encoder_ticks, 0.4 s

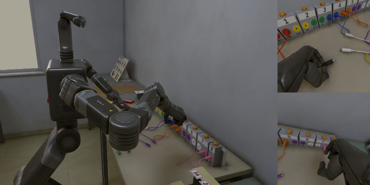R joints 65 68 -63 124 51 -71 83, 464 -257 193, 11 30 -95, 94 -34 0, 12, tips 17 28 106, 18 66 108, 6 43 74, -10 40 66, -21 39 59. L joints 72 73 -115 110 42 -8 68, 381 248 -5, -8 -46 -88, -98 18 -1, 0, tips 18 -36 105, 19 -58 106, 6 -44 68, -10 -40 61, -21 -40 55. Torso joints 313. Base. Camera -9 -1104 652, 31 90 -30, 95 -32 1
2787,2826,1330,3462,2629,1235,2992,12,17,28,106,18,66,108,6,43,74,-10,40,66,-21,39,59,2873,2877,742,3304,2525,1954,2824,0,18,-36,105,19,-58,106,6,-44,68,-10,-40,61,-21,-40,55,313,0,0,2048

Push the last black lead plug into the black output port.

2787,2825,1330,3462,2629,1235,2992,12,17,28,106,17,66,108,6,44,74,-10,40,66,-21,39,59,2882,2877,731,3303,2533,1955,2819,0,18,-42,103,20,-52,104,6,-44,64,-10,-41,57,-21,-41,52,313,0,0,2048
